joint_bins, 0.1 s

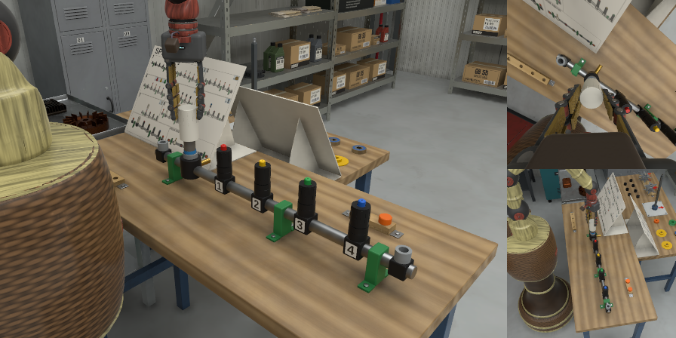R joints -21 2 38 107 1 33 -28, 444 163 208, -1 0 -100, 76 -65 -1, 44. Torso joints 313. Base. Camera -4 -799 558, 50 75 -43, 83 -55 0

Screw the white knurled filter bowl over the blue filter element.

128 130 130 128 127 124 109 67 128 128 128 128
